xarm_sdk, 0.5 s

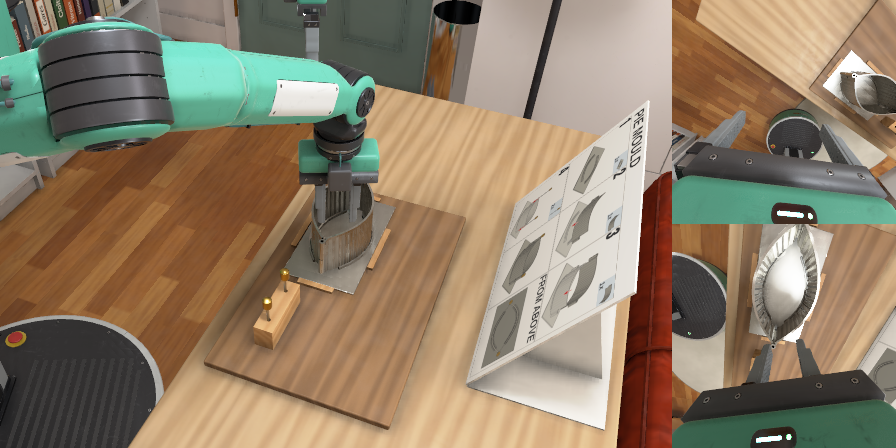R 651 -87 937, 1 -1 -100, 100 0 1, 36. L 620 230 1049, 0 0 -100, 0 -100 0, 110. Camera 586 -865 1637, 6 73 -68, 100 -6 3
right.set_servo_cartesian([651.1, -87.3, 936.9, 179.3, 0.7, 90.0])
right.set_gripper_position(277)
left.set_servo_cartesian([620.4, 229.9, 1049.5, 180.0, -0.1, 0.1])
left.set_gripper_position(850)

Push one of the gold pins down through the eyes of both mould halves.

right.set_servo_cartesian([575.9, -156.7, 932.7, 180.2, 1.6, 109.8])
left.set_servo_cartesian([620.8, 230.3, 1049.1, 180.0, -0.1, 0.1])
